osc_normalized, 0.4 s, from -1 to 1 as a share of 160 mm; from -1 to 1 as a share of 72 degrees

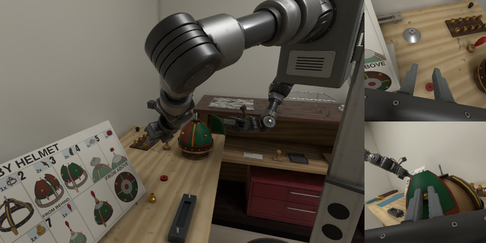R 403 -10 174, 38 89 25, 93 -37 -10, 12. L 475 401 186, 69 -12 -72, -17 -99 0, 29. Base. Camera -80 914 524, 59 -74 -33, -78 -63 1

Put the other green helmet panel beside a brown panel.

[0.102, 0.008, -0.005, 0.000, 0.000, 0.000, 1.00, 0.000, 0.000, 0.000, 0.000, 0.000, 0.000, 0.48, 0.000, 0.000, 0.000]
